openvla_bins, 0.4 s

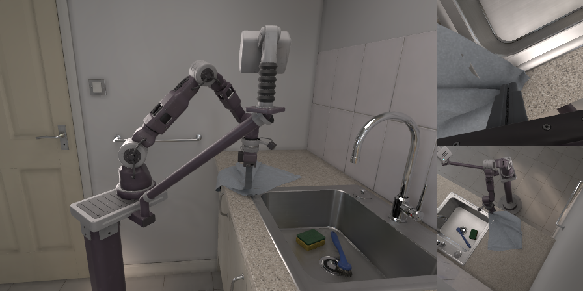R 117 156 967, -2 96 27, -11 27 -96, 1. Camera 1359, 2 -96 -27

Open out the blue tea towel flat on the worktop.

133 144 125 128 128 128 0
